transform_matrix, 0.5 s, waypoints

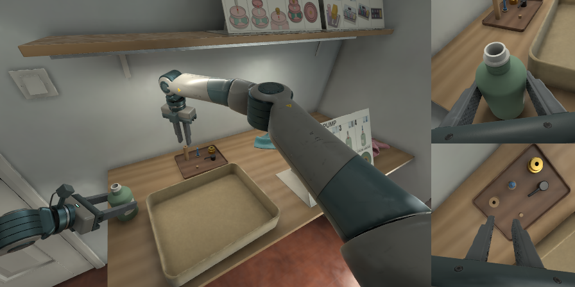R 777 -38 147, 8 -7 -99, -62 -79 0, 31. L 580 198 65, 58 -58 -57, -71 -71 0, 71. Head -14 36. Camera 140 -19 586, 78 -20 -59, -24 -97 0
right matrix: 0.783 -0.616 0.082 0.777 -0.613 -0.788 -0.065 -0.038 0.105 0.001 -0.994 0.147; gripper: 0.031
left matrix: 0.405 -0.706 0.581 0.580 -0.401 -0.709 -0.581 0.198 0.822 0.003 -0.570 0.065; gripper: 0.071
head: -0.244 0.627

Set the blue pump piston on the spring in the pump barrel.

right matrix: 0.784 -0.616 0.081 0.828 -0.612 -0.788 -0.066 -0.098 0.105 0.002 -0.995 0.087
left matrix: 0.407 -0.705 0.580 0.581 -0.400 -0.709 -0.581 0.198 0.821 0.005 -0.571 0.065; gripper: 0.061
head: -0.241 0.627
